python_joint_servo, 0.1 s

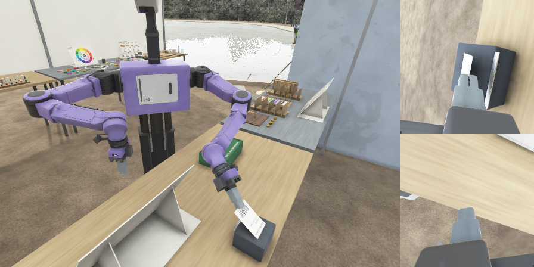R joints 84 57 89 116 -63 -103 22, 448 -200 953, 0 0 -100, 94 -35 0, 0. L joints 79 29 79 77 -136 -70 34, 720 184 920, 78 22 -59, -49 -37 -79, 0. Torso joints 794. Base. Camera 1202 -136 1514, -83 28 -48, 31 95 3
right.servo_j([1.462, 0.992, 1.551, 2.023, -1.108, -1.804, 0.383])
right.gripper.move(0.000)
left.servo_j([1.372, 0.507, 1.375, 1.342, -2.365, -1.224, 0.590])
left.gripper.move(0.000)
torso.move(0.794)
base.move(0.000, 0.000, 0.000)

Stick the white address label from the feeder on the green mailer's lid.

right.servo_j([1.461, 0.992, 1.551, 2.023, -1.109, -1.803, 0.383])
left.servo_j([1.461, 0.550, 1.402, 1.427, -2.253, -1.301, 0.548])
base.move(0.000, 0.000, 0.001)
